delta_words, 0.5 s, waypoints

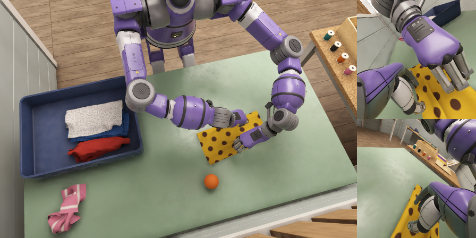R 240 985 374, 0 100 1, 92 0 39, 44, tips 15 18 124, 21 76 125, 4 77 125, -13 77 121. L 284 984 284, 0 100 0, 92 0 40, 44, tips 15 -17 124, 21 -76 125, 4 -76 125, -12 -77 122. Base. Camera 1040, 1 93 37, 100 -1 0

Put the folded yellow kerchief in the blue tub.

R right 1 down 41 away 4 tipaway 0 open 1t500500500i500499500 L left 5 down 41 away 2 tipaway 0t500500500i500500500m500500500r500500500 B500500500
